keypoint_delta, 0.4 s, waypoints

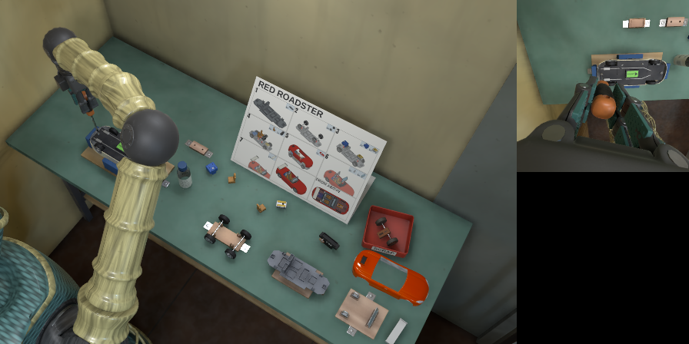R -480 1342 1011, 2 100 -1, 63 -2 -78, 28. Camera 2355, 1 87 50, 100 -1 0

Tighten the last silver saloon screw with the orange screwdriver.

R501499499491500469508501540
